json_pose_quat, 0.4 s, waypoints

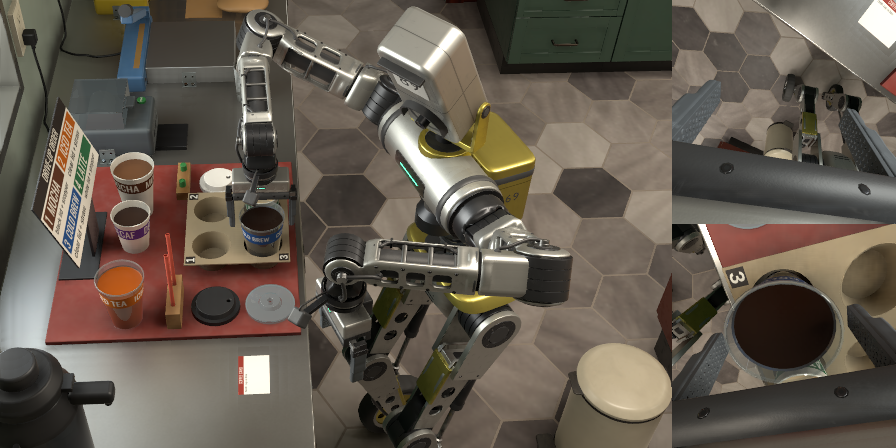R 368 -137 128, 1 0 -100, 94 -34 1, 110. L 394 314 251, 0 0 -100, 0 -100 0, 110. Base. Camera 813 1167 1461, -30 -65 -70, -92 40 3
{"right": {"position": [0.368, -0.137, 0.128], "rotation": [0.003, 0.817, 0.576, 0.002], "gripper": 0.110}, "left": {"position": [0.394, 0.314, 0.251], "rotation": [0.000, 1.000, 0.000, 0.000], "gripper": 0.110}, "base": [0.000, 0.000, 0.000]}

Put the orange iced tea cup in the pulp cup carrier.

{"right": {"position": [0.389, -0.134, 0.196], "rotation": [0.006, 0.817, 0.576, 0.006]}}
